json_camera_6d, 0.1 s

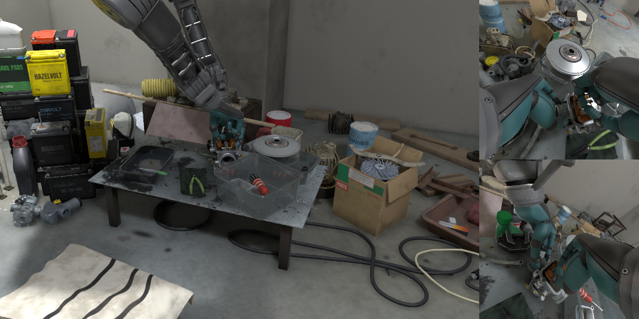R -36 -51 1273, -1 89 46, 86 -23 46, 0, tips 19 39 106, 19 53 107, 7 45 63, -10 42 57. L -39 -36 1322, -26 91 -32, -87 -37 -32, 17, tips 14 -24 124, 15 -67 125, 7 -45 63, -10 -43 56. Base. Camera 639, 2 -89 -46
{"right": {"position": [-0.036, -0.051, 1.273], "rotation": [-0.513, -0.398, 0.760, 0.858, -0.230, 0.459], "gripper": 0.000, "thumb": [0.019, 0.039, 0.106], "index": [0.019, 0.053, 0.107], "middle": [0.007, 0.045, 0.063], "ring": [-0.010, 0.042, 0.057]}, "left": {"position": [-0.039, -0.036, 1.322], "rotation": [0.407, -0.200, -0.891, -0.875, -0.367, -0.317], "gripper": 0.017, "thumb": [0.014, -0.024, 0.124], "index": [0.015, -0.067, 0.125], "middle": [0.007, -0.045, 0.063], "ring": [-0.010, -0.043, 0.056]}, "base": [0.000, 0.000, 0.000]}

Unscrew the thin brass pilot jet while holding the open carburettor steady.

{"right": {"position": [-0.041, -0.044, 1.278], "rotation": [-0.856, -0.255, 0.450, 0.517, -0.389, 0.763], "gripper": 0.000, "thumb": [0.020, 0.057, 0.095], "index": [0.023, 0.035, 0.095], "middle": [0.007, 0.045, 0.063], "ring": [-0.011, 0.043, 0.056]}, "left": {"position": [-0.041, -0.037, 1.324], "rotation": [0.408, -0.198, -0.891, -0.874, -0.366, -0.319], "gripper": 0.003, "thumb": [0.016, -0.033, 0.122], "index": [0.016, -0.060, 0.123], "middle": [0.007, -0.045, 0.063], "ring": [-0.010, -0.043, 0.056]}, "base": [0.000, 0.000, 0.000]}
